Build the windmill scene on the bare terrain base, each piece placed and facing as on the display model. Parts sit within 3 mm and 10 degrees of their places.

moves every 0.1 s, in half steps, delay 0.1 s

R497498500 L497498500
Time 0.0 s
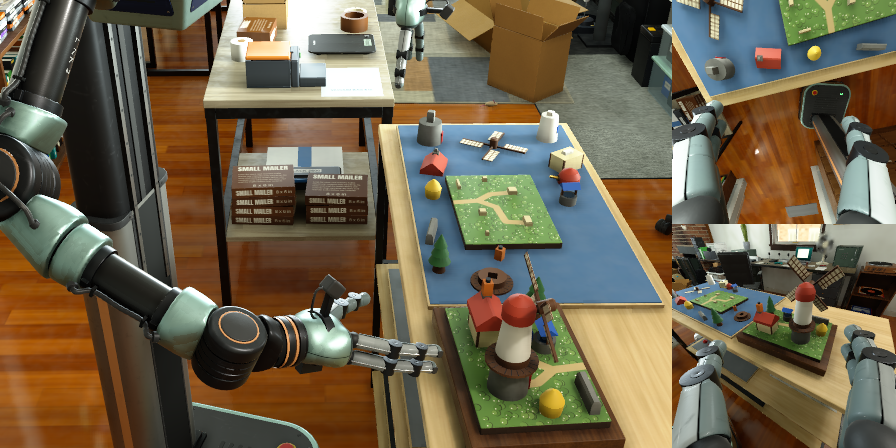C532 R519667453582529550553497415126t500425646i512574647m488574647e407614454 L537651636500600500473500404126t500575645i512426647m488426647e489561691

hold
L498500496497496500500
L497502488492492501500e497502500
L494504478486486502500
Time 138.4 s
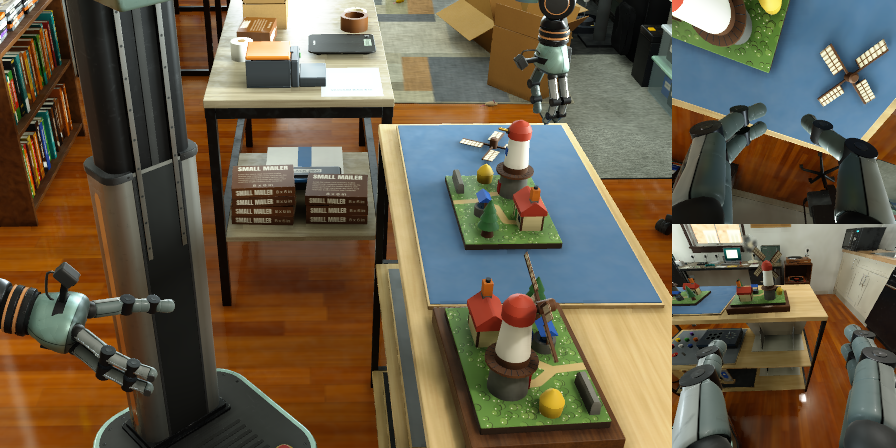C532 R445667447596529500501497400126t500425646i512574647m488574647e349614506 L607678645502600497469504595038t500528645i512473647m488473646e535588664

L442514584
L443530582500502503500
L446546579
L457566565500502500500
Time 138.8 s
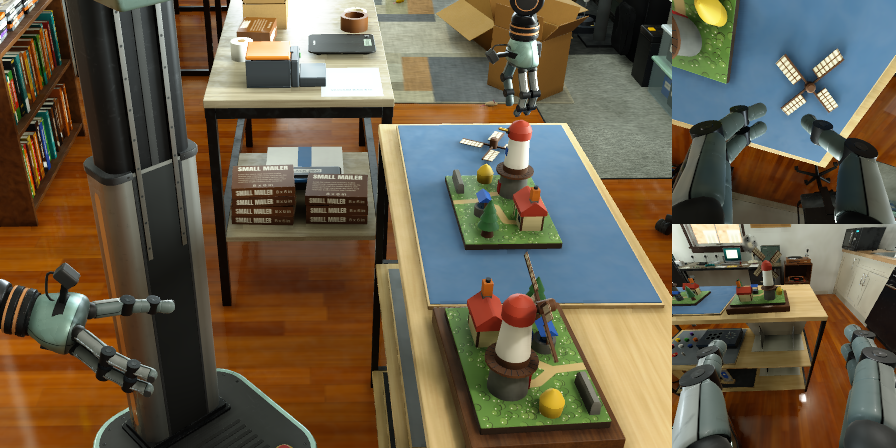C532 R445667447596529500501497400126t500425646i512574647m488574647e349615506 L595685664501600497470503595038t500528645i512473647m488473646e532578672

L469582549
L479578527500502500500
L488556509
L494530501
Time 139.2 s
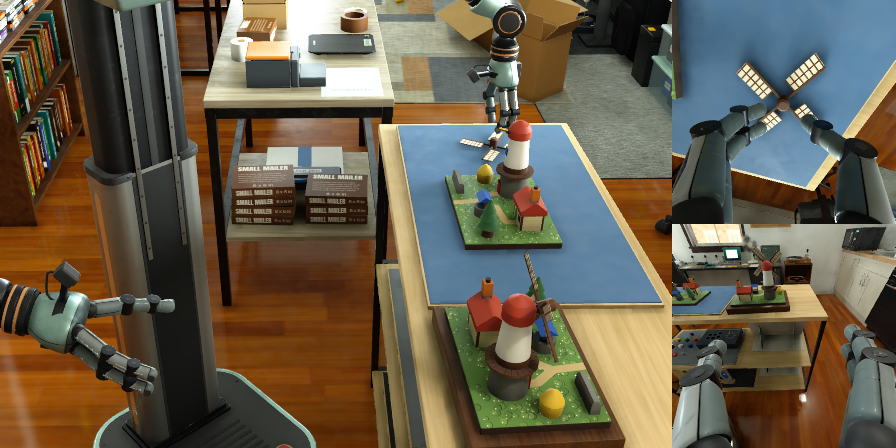C532 R445667447596529500501497400126t500425646i512574647m488574647e349614506 L592700669501600496471504596038t500528645i512473647m488473646e527593667

hold
hold
hold
L499498502
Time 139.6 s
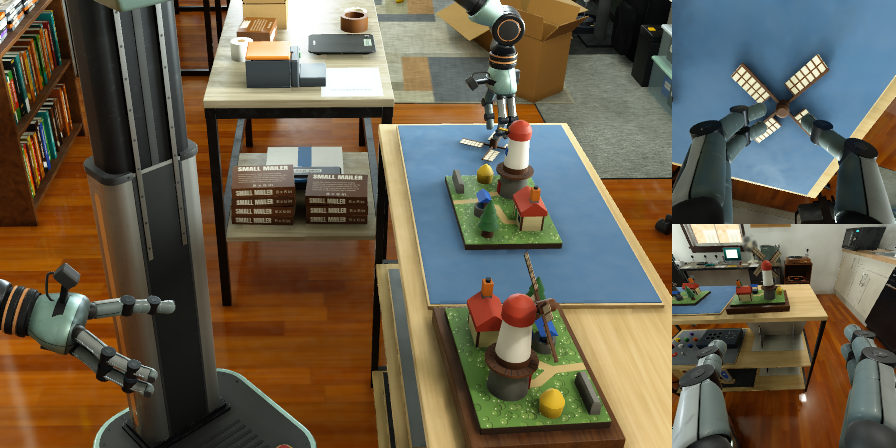C532 R445667447596529500501497400126t500425646i512574647m488574647e349614506 L592700668501600497471503596038t500528645i512473647m488473646e527595666

hold
L500504500t500495500i500505500m500504500
L498522499
L497536498m500504500
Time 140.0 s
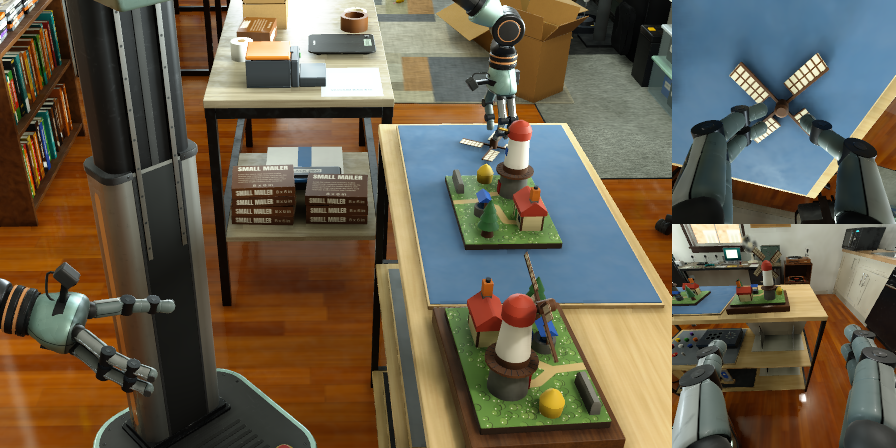C532 R445667447596529500501497400126t500425646i512574647m488574647e349614506 L592703668501600497471503596030t500524645i512477647m488476646e527597664

L495528496t500497499i500503499
Lt500499500i500501500m500499500
Lt500501500m500501500
L496500502
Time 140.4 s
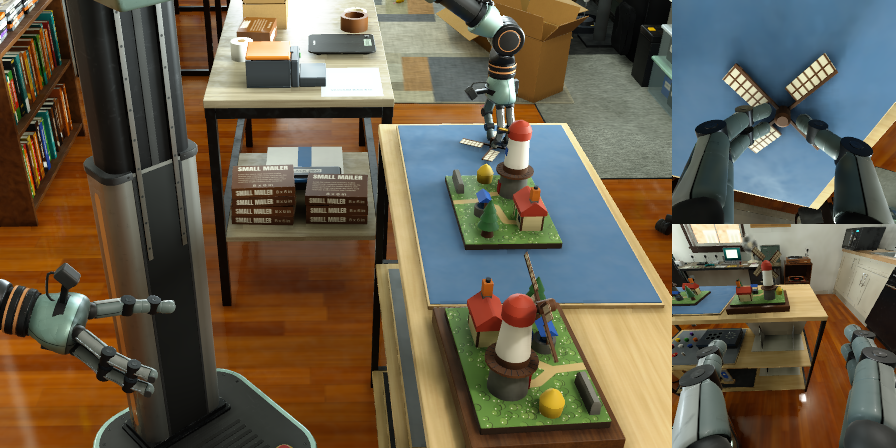C532 R445667447596529500501497400126t500425646i512574647m488574647e349614506 L592706668501600497471503596028t500523645i512478646m488477646e527601661

Lt500501500
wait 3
L498496499
L496496499
hold
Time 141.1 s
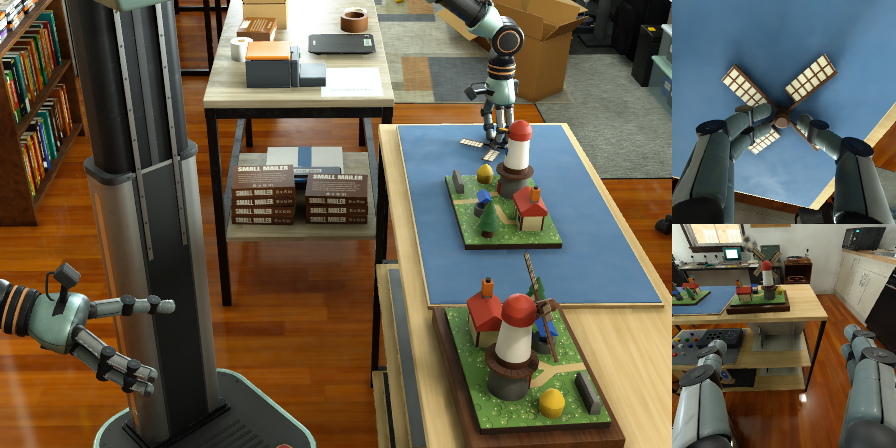C532 R445667447596529500501497400126t500425646i512574647m488574647e349614506 L591706668501600497471503596028t500523645i512478646m488478646e527601661

hold
L500498500
hold
Lt500496500i500505500m500504500
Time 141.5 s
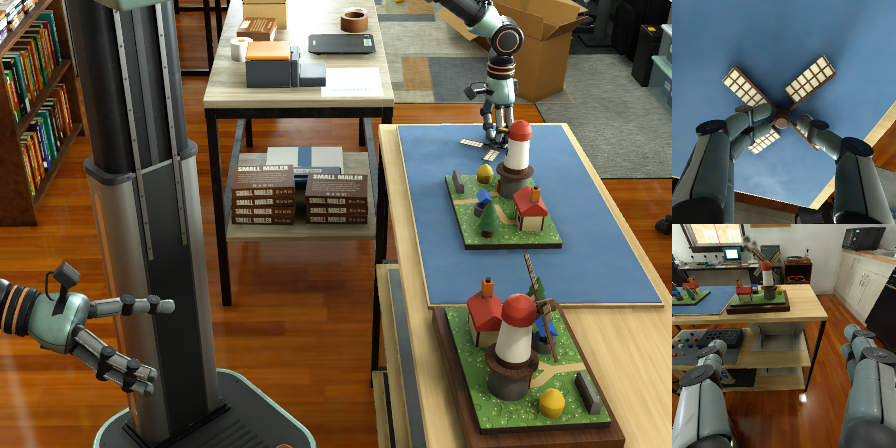C532 R445667447596529500501497400126t500425646i512574647m488574647e349614506 L591706668501600497471503596028t500523645i512478646m488478646e527601661

hold
Lt500496500i500505500m500504500
Lt500496500i500505500m500504500
Lt500496500i500505500m500504500
